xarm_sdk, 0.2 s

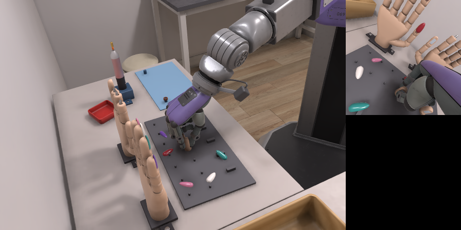R 699 -251 829, 0 0 -100, 78 -63 0, 0, tips 15 39 121, 16 60 122, 6 34 81, -8 29 72, -16 30 62. Base. Camera 1126 35 1312, -64 -47 -61, -52 85 -11
arm.set_servo_cartesian([698.7, -250.7, 829.1, -180.0, 0.0, 51.3])
arm.set_gripper_position(0)
arm.move_thumb(15.5, 39.2, 121.3)
arm.move_index(16.0, 60.4, 121.9)
arm.move_middle(6.4, 33.5, 81.2)
arm.move_ring(-8.3, 29.4, 71.8)
arm.move_little(-16.2, 30.3, 61.9)
base.move(0.0, 0.0, 0.0)

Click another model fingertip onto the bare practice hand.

arm.set_servo_cartesian([698.6, -251.2, 833.3, -180.0, 0.0, 51.3])
arm.move_thumb(17.5, 57.2, 113.3)
arm.move_index(18.1, 45.4, 118.1)
arm.move_middle(6.4, 32.7, 77.7)
arm.move_ring(-8.3, 28.4, 67.7)
arm.move_little(-16.3, 29.8, 59.1)
base.move(0.2, 0.1, 0.0)
